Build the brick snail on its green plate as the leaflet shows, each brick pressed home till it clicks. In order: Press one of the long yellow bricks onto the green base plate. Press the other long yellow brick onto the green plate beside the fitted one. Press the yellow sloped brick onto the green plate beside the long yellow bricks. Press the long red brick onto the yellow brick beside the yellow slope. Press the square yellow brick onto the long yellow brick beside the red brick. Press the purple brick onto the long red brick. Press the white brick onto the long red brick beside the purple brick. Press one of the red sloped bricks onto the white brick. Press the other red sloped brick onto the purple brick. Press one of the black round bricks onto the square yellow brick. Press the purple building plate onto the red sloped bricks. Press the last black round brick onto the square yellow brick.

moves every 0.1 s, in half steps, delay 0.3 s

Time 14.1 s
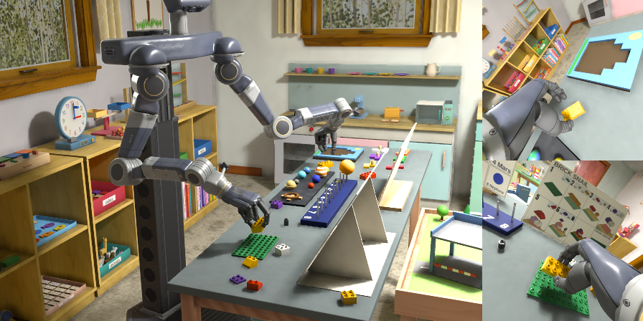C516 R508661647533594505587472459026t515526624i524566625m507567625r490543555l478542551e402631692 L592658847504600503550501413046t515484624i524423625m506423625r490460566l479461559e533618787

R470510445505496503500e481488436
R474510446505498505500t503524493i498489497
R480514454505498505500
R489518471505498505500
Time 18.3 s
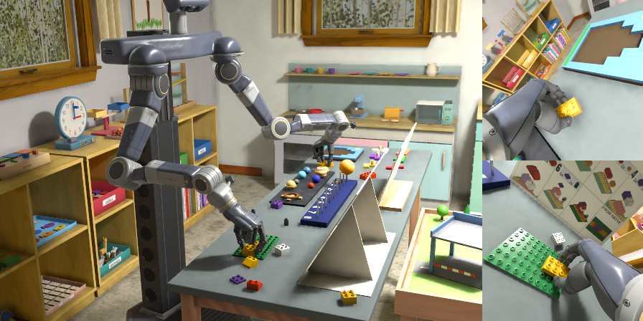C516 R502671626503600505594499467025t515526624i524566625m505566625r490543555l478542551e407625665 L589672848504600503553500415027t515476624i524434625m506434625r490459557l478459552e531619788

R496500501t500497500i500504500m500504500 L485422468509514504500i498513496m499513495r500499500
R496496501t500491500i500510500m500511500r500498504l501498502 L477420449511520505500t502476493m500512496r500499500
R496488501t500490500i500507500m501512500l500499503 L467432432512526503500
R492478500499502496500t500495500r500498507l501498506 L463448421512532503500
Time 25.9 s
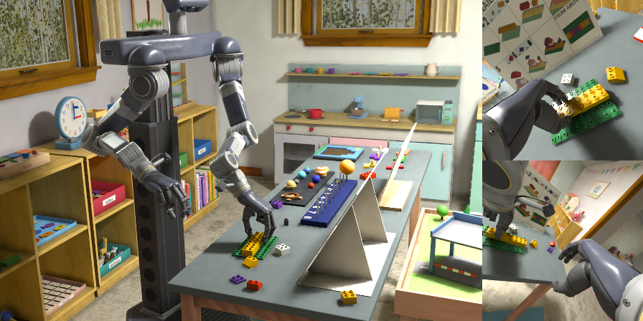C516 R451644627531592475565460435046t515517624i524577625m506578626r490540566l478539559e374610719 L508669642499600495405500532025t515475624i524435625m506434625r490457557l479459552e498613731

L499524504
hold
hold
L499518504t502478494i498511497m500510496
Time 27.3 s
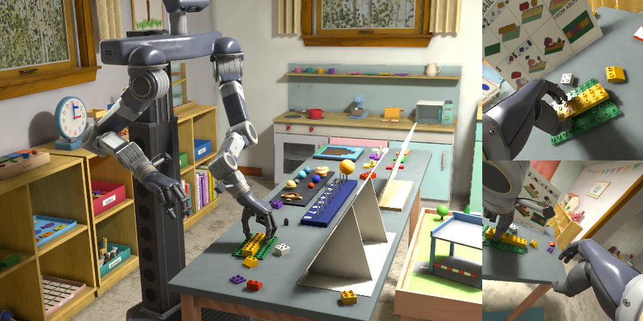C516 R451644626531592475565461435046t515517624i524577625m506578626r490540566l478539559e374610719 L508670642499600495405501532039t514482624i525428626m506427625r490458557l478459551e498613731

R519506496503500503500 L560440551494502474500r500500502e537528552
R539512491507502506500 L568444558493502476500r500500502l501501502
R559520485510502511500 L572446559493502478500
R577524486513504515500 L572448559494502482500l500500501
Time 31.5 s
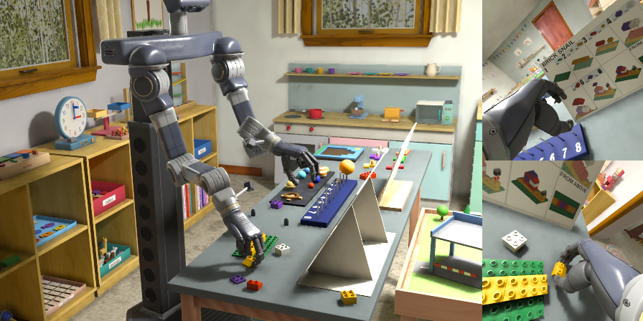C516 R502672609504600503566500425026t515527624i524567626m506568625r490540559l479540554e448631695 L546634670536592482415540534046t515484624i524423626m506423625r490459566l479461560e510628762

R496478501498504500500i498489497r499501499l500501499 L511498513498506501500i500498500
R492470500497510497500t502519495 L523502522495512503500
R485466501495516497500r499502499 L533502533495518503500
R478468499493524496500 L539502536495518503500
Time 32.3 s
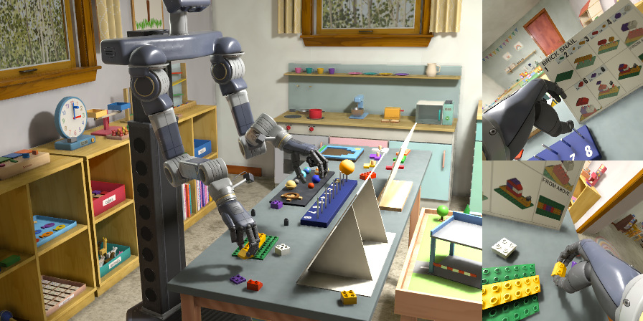C516 R498664608507600498553494415027t515527624i524568626m506569625r490543556l478542551e445632697 L554635677530592474419539544050t515486624i524421626m506421625r490459566l479461560e507631772

R470482495490534498500 L510500511498504501500
R472484495490534498500t503521494i498488497m500492497
R472484495490536498500
R472486495490536498500
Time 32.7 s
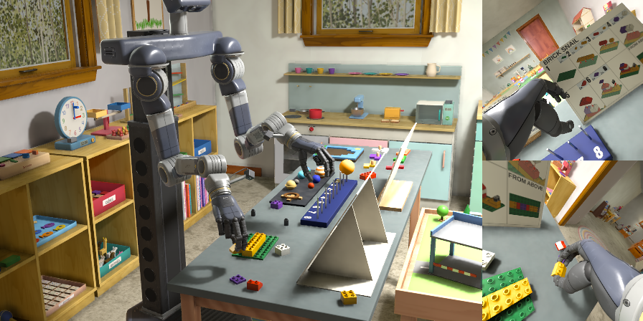C516 R492659606509599488529486405027t515527624i524568626m506569625r490543556l478542551e440633701 L559635681526591469423539550050t515486624i524421626m506421625r490459566l479461560e503633778

R472486495490534500500
R472484495490534500500
R474484496490534500500
R474484496491534502500
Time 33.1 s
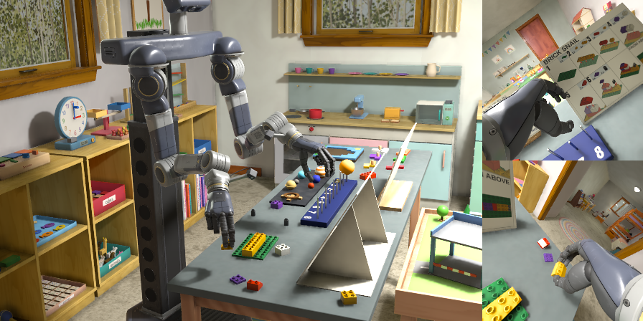C516 R486656605506598479502478402026t515527624i524568626m506568625r490543556l478542551e437634702 L559635681526591469423539550050t515486624i524421626m506421625r490459566l479461560e503633778

R474484496491536504500
R473484493491536504500t502520494
R473482493493534502500
R475482494493532502500
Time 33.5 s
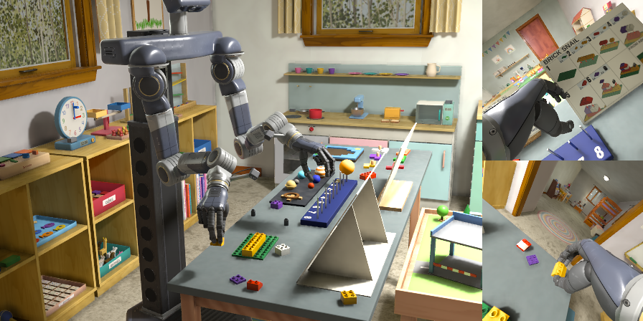C516 R480653603500596472480472406026t515527624i524568626m506568625r490543556l478542551e439633703 L559635681526591469423539550050t515486624i524421626m506421625r490459566l479461560e503633778

R477482494493532504500
R478484497493528504500e541486500
R482486498495522505500
R486488497495518503500
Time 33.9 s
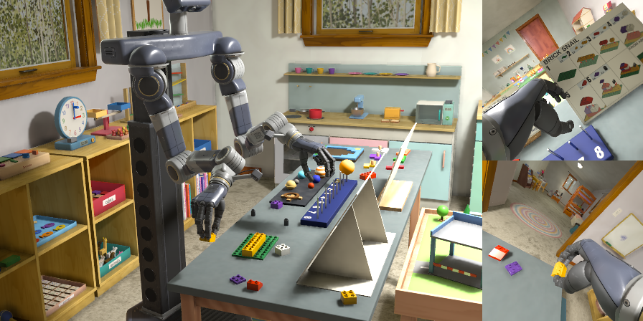C516 R474649601488594467454465418026t515527624i524568626m506568625r490543556l478542551e447631703 L559635681526591469423539550050t515486624i524421626m506421625r490459566l479461560e503633778

R488490497497514503500
R492494500498510501500
R494496501498506500500
hold
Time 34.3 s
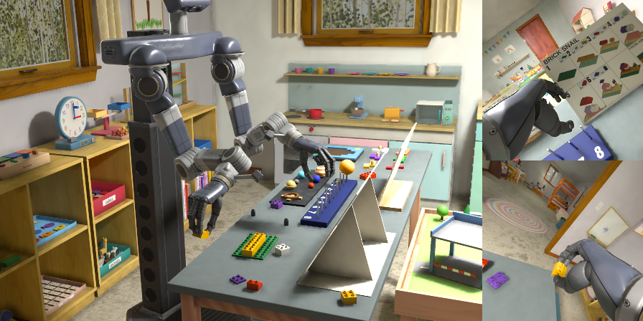C516 R470646600480592466443461428026t515527624i524568626m506568625r490543556l478542551e454629703 L559635681526591469423539550050t515486624i524421626m506421625r490459566l479461560e503633778

R498498501
hold
hold
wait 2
R498500500
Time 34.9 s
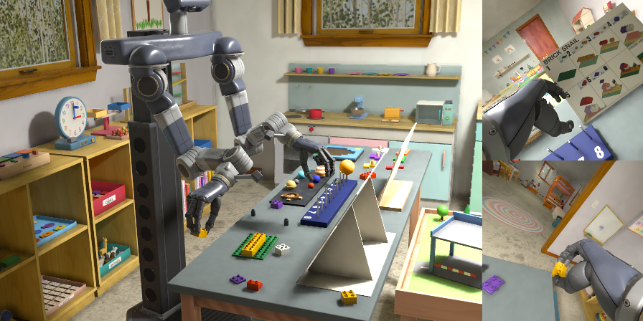C516 R469645600478591466440460431026t515527624i524568626m506568625r490543556l478542551e456628702 L559635681526591469423539550050t515486624i524421626m506421625r490459566l479461560e503633778

L498500501
hold
R498498501
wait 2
B501503502
B505511508
B511523515
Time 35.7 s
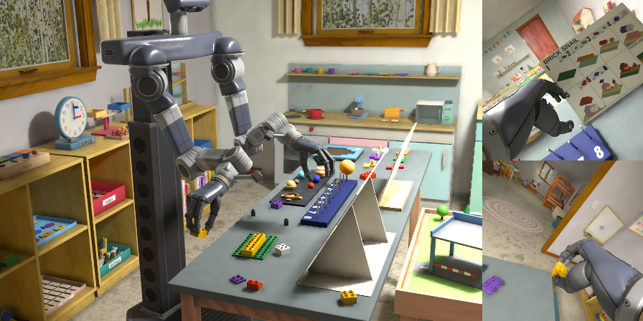C516 R469645600478591466440460431026t515527624i524568626m506568625r490543556l478542551e456628702 L559635681526591469423539550050t515486624i524421626m506421625r490459566l479461560e503633778

R507496506500500502500 B516534523
B519544529
L505500505 B522551534
B524555536
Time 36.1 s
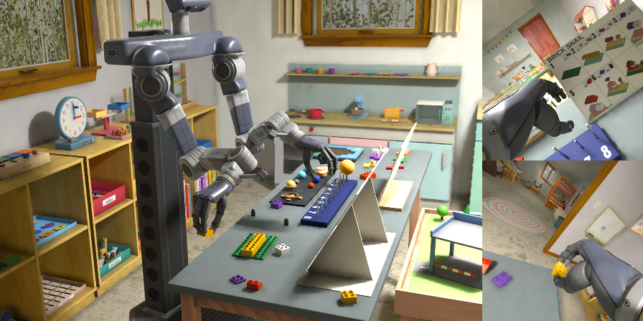C516 R476646602479592466442460429026t515527624i524568626m506568625r490543556l478542551e462628705 L564635686527591470422539548050t515486624i524421626m506421625r490459566l479461560e507633783

B524555537
B523554536
B521549534
B519542529
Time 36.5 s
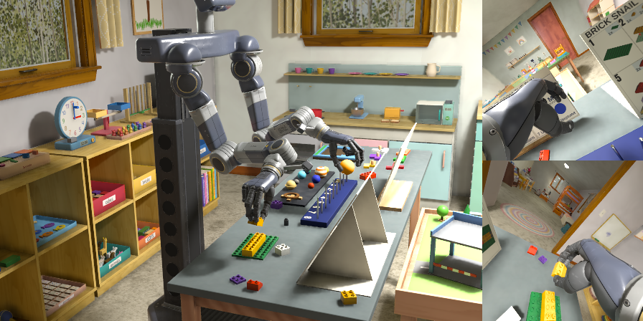C516 R512645621482591464450460424026t515527624i524568626m506568625r490543556l478542551e487628721 L592635713529591472417539540050t515486624i524421626m506421625r490459566l479461560e524633802

B515533523
B510523515
B505511507
R493502496
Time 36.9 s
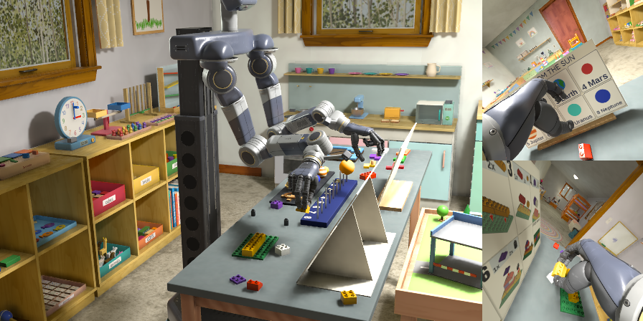C516 R546645642486591462458459419026t515527624i524568626m506568625r490543556l478542551e510628739 L615635742532591475413539531050t515486624i524421626m506421625r490459566l479461560e538633824

Rt501520494i499488497
hold
hold
hold
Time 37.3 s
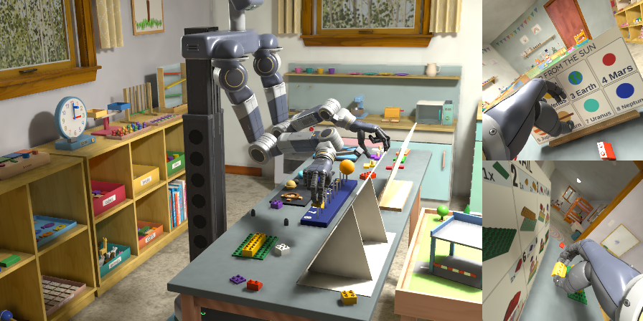C516 R555645649487591461460459418026t515527624i524568626m506568625r490543556l478542551e516628744 L621635751533591476413539529050t515486624i524421626m506421625r490459566l479461560e542633830

hold
hold
hold
R494500501500502498500 L498502508500504502500t500498500i500501500
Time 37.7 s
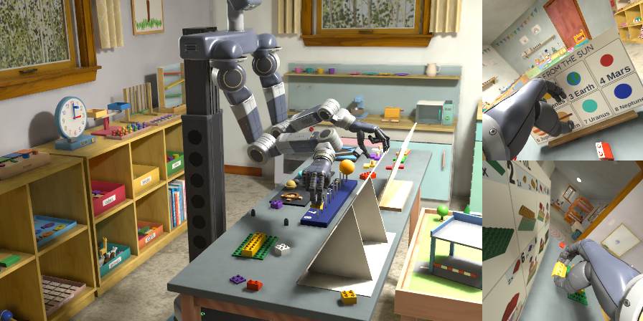C516 R554646648487591462460460418026t514527624i524568626m506569625r490543556l478542551e516628744 L621635750533591476412539529050t515486624i524421626m506421625r490459566l479461560e542633830

R491502502502506499500 L501506521499508504500t501493500i500503500m500503500r500500499l500500499
R485504503505514497500 L503512538498512508500t500498500i500502500m500502500r500501500l501500500
R479508503506520493500 L505518555497518512500
R472510504506526491500t503519495m499492498 L506522567498526516500l500500501
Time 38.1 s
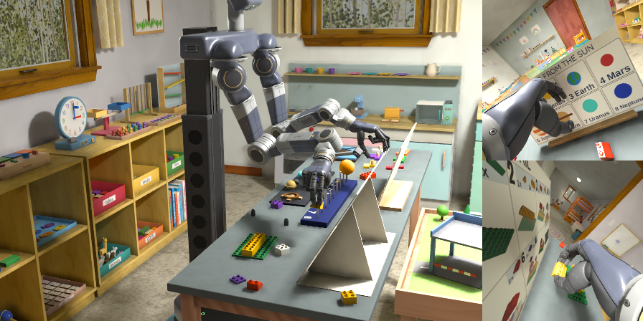C516 R554646648487592462459460418026t514527624i524568626m506569625r490543556l478542551e516628744 L621635751532592476413538530049t515485624i524421626m506421625r490459566l479461560e542633830

R468512503507530489500 L508524578498530518500
R467512502507532489500 L509522582498532518500t500501500r500499500
R464510504509532490500 L509522580500534518500
R464508504507532489500t502518495i499489497m500494498 L507522580500534518500
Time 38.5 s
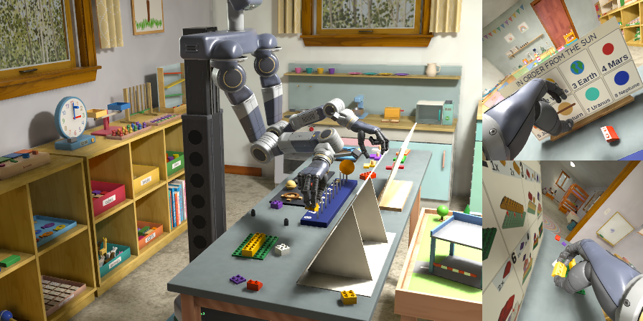C516 R550648649486594468446465423026t514527624i524568626m506569625r490543556l478542551e519627744 L622639762520594471414531541045t515483624i524423626m506423625r490460566l479461560e536634834

R466508504505532487500 L507520582502532519500
R466508504505532487500t502517495i499490497 L507520582504532519500
R467508502503534488500 L508522578504530519500
R464508504503534488500 L507524572504524517500
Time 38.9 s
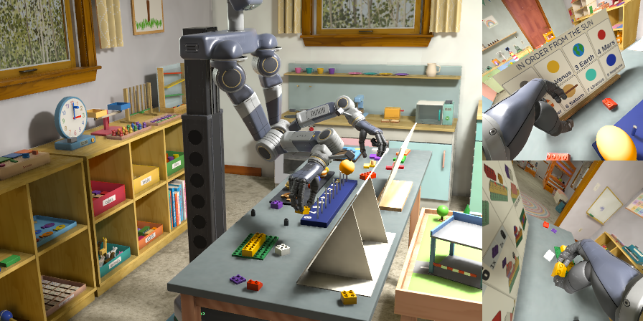C516 R542650650487596476426475438027t515527624i524568626m506568625r490543556l478542551e524624743 L624645780499595468424520561046t515484624i524423626m506423625r490460566l479461560e539633837

R464508504503532486500e520488494 L505526563503520513500
R466506504501532486500t503519494i498489497e520486494 L503528546504514509500
R466506504499532487500e516490492 L503528532504508507500
R464508504499532487500t503520494m500493497 L500522516503504505500
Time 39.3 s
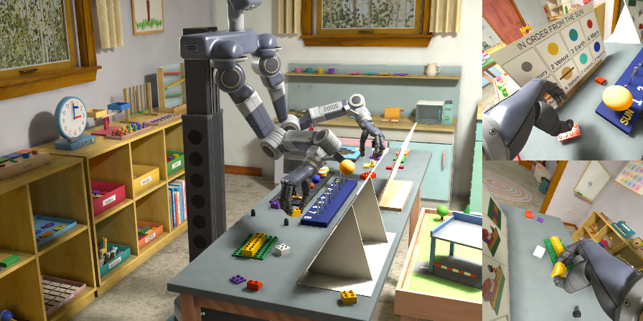C516 R535652651491598482411484458027t515526624i525567626m506569625r490543556l478542551e528622741 L625650797479594473437508577046t515484624i524423626m506423625r490459566l479461560e549629843

R464508504499532487500t503521494i499488497m500492497 L499514506
R464508504499534487500
R464510504497534487500t503522493i498487496 L498502500
R464510506495532486500 L498500500
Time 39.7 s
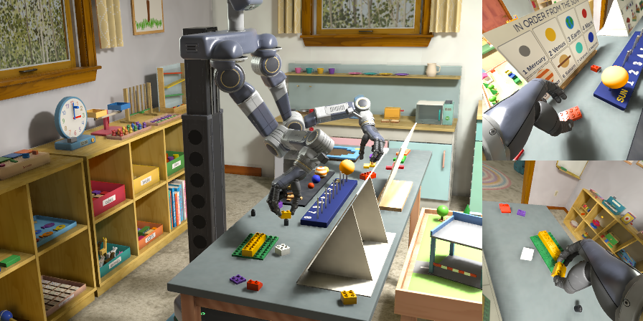C516 R528654652497598483402494482027t515527624i524568626m506568625r490543556l478542551e531620739 L626656805471593476443503582046t515484624i524423626m506423625r490459566l479461560e553627846

R464512506495530488500
R466514506495530488500
R466514506495528488500
R470516505495524488500m499491497
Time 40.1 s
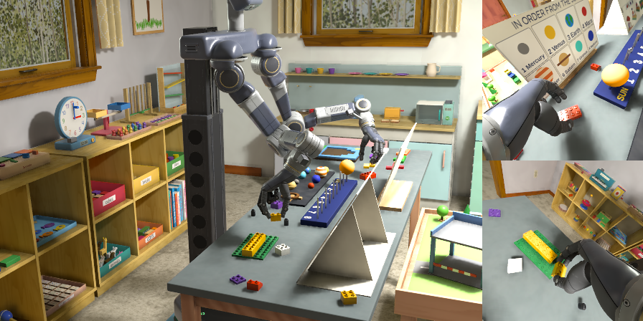C516 R521656653503598480400504507026t515527624i524567626m506568625r490543556l478542551e533619737 L626657805471593477443503582046t515484624i524423626m506423625r490459566l479461560e553627846

R472520504494520490500
R477526503495514495500
R483528504497508495500
R491522502499504498500
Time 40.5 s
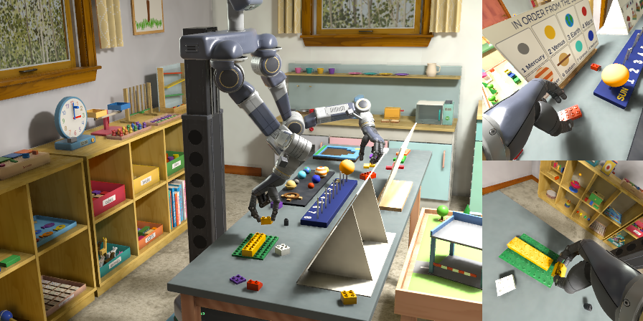C516 R514660654507597475405514528026t515527624i524567625m506568625r490543556l478542551e533620737 L626657805471593477442503582046t515484624i524423626m506423625r490459566l479461560e553627846

R496514501
R498510501
R498508500500500498500
hold
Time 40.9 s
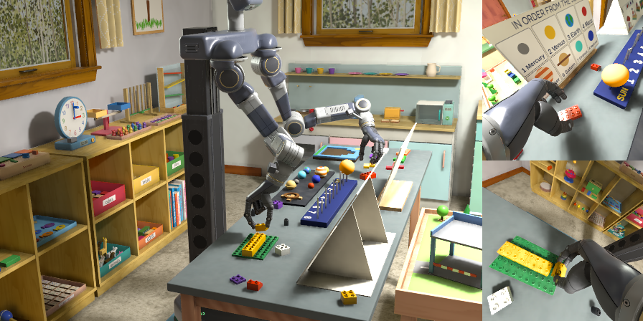C516 R510665655508596472408518535026t515527624i524567625m506568625r490543556l478542551e531621737 L626657805471593477442503582046t515484624i524423626m506423625r490459566l479461560e553627846

hold
hold
hold
hold
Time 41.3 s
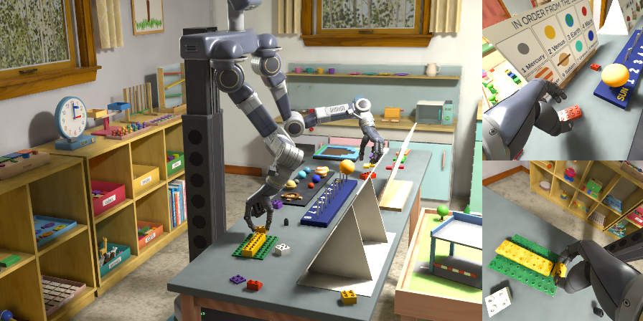C516 R510667655508596472408518535026t515527624i524567625m506568625r490543556l478542551e530621737 L626657805471593477442503582046t515484624i524423626m506423625r490459566l479461560e553627846

R498504500500500502500
R499510498501500502500
R499508496
R499502496
R501500496
R501500494502500500500
R502502492513500505500
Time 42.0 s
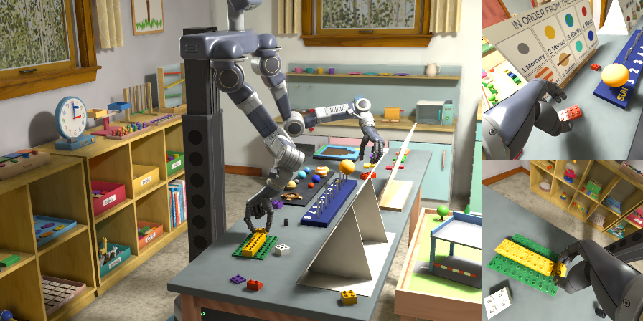C516 R510669654507596472408517535026t515527624i524567625m506568625r490543556l478542551e530621737 L626657805471593477442503582046t515484624i524423626m506423625r490459566l479461560e553627846

R502504490524500512500t503527491i498485496m500490497
R504506491530500513500t505538483i497478492m500484493
R502506490528500513500t505540482m500483493
R501510494517498508500i497477492m499482493
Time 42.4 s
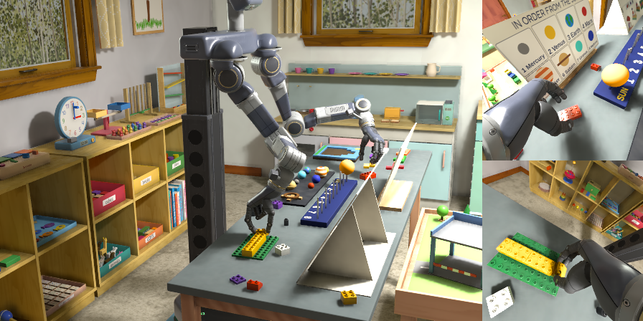C516 R511669653506597477408514536026t515527624i524567625m506568625r490543556l478542551e532620733 L626657805471593476442503582046t515484624i524423626m506423625r490459566l479461560e553627846

R499514498
R498520500500500498500
R498524500
R498524500
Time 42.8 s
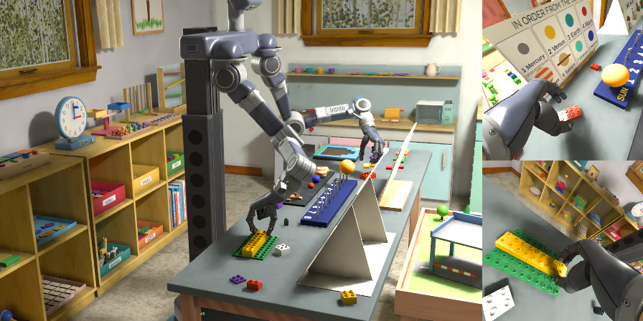C516 R511670652496600495407498537025t515528624i525567626m506568625r490543556l478542551e536616722 L626657805471593477442503582046t515484624i524423626m506423625r490459566l479461560e553627846

hold
hold
R498518500t502522493i498488497m500490497 L499504494t500497500i500502500m500501500l500500499
R498512500t501500500i500499500m500499500 L500512490t500492499i500504499m500503499r500500498l500500498
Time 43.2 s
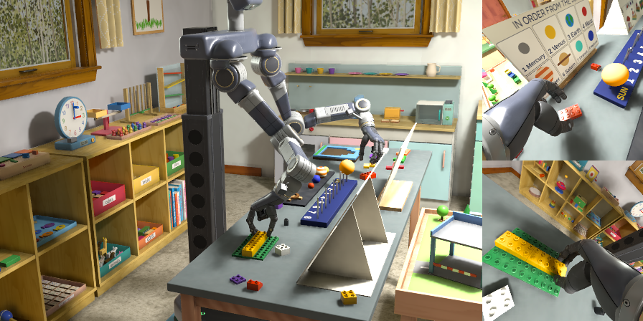C516 R511671652496600495407499537025t515528624i525567625m505568625r490543556l478542551e536616722 L626657806471593476442503582046t515484624i524423626m506423625r490459566l479461560e553627846

R498508500t500499500i500501500m500501500e504496501 L499524485500502500500t500497500i500502500m500501500r500500499l501500500
R498504500t500498500i500503500m500503500 L500536484t500502500i500499500r500501500
R500502500t500497500i500504500m500504500 L501540488502502500500r500500501l500500501
R498496500500500500500t500492500i500507500m500508500r500499502l500499501 L499538494i500499500
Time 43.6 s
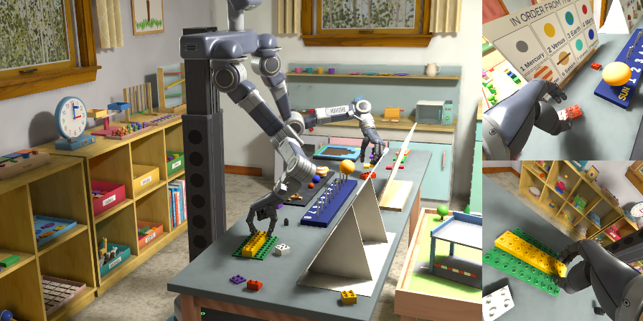C516 R511671652497600495407499537028t515526624i525568626m506568625r490543556l478542551e536617722 L626660805471593476443503582039t515479624i524426625m506425625r490459565l478461559e553627846

R498488500500500502500t500489500i499507500m500508500r501497503l500500503 L498532500500500498500
R497480495501498504500t500493500m500504500r500498506l500499504 L498526501t500496500i500504500m500504500
R493472486504492509500t500498500m501500500r500499504 L498516501t500492500i500508500m501508500
R490466473507488514500l501498505 L498510500t501489498i499505499m500504499r500500499l501500499
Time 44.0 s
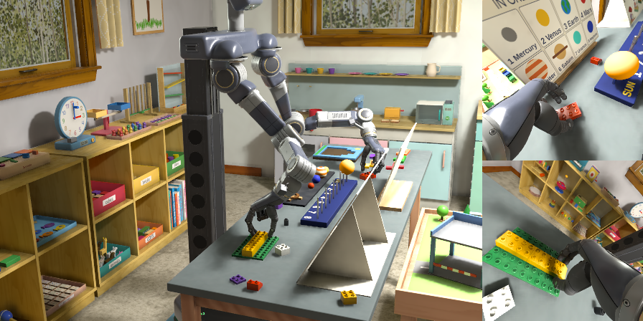C516 R511670652497600496407498537040t515520624i525574626m506575625r490542557l478541552e536616722 L627668802471593478444502583043t515482624i524424625m506424625r490460566l479461560e553627844

R487466460506482520500r500500502l501498503 Lt500498500i500502500m500502500r499500500l501500500e502498507
R483468451505476522500r500500502l501499503 Lt500502500i500502500m500504500
R481470444505472522500r500500502 Lt500504501i500499501m500504501
R480470440504470519500r500500502 Li500498500m500504500
